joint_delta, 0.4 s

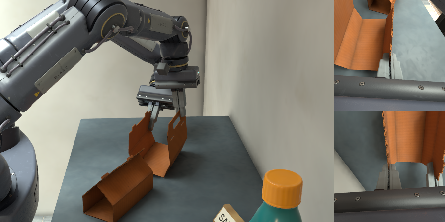R joints -26 60 13 59 -36 73 -11, 565 60 136, 10 -6 -99, -84 54 -12, 1. L joints 15 57 11 70 10 83 53, 495 139 71, -43 -64 -64, -84 54 3, 2. Torso joints 469. Base. Camera 209 -1032 581, 26 90 -36, 96 -28 0

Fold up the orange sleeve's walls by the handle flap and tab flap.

R500499491504503498529499 L501512506481487514464550 B500500500
